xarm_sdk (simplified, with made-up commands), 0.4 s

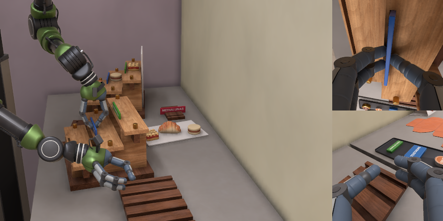R 460 -255 142, 87 -43 -26, -45 -90 0, 21, tips 0 -20 145, 12 18 147, -12 19 147. L 255 75 154, 1 -21 -98, 89 44 -9, 2, tips 0 11 144, 12 -8 147, -12 -8 147. Base. Camera 746 -1242 753, -16 92 -37, 99 17 0
right.set_servo_cartesian([459.9, -255.2, 142.4, -178.9, -75.1, -27.5])
right.set_gripper_position(139)
right.move_thumb(0.0, -19.5, 145.3)
right.move_index(11.5, 18.0, 146.9)
right.move_middle(-11.5, 18.5, 146.6)
left.set_servo_cartesian([254.8, 74.7, 154.5, -174.8, 11.2, 117.3])
left.set_gripper_position(14)
left.move_thumb(0.0, 10.9, 144.5)
left.move_index(11.5, -8.4, 146.5)
left.move_middle(-11.5, -8.3, 146.6)
base.move(0.0, 0.0, 0.0)

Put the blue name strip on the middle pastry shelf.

right.set_servo_cartesian([460.3, -255.3, 142.2, -178.8, -75.1, -27.6])
right.set_gripper_position(137)
right.move_thumb(0.0, -19.6, 145.2)
right.move_index(11.5, 18.6, 146.4)
right.move_middle(-11.5, 18.3, 146.6)
left.set_servo_cartesian([254.7, 74.8, 152.9, -174.8, 11.2, 117.3])
left.set_gripper_position(128)
left.move_thumb(0.0, 20.5, 145.5)
left.move_index(11.5, -18.9, 146.5)
left.move_middle(-11.5, -18.8, 146.6)
base.move(-0.1, -0.3, 0.0)
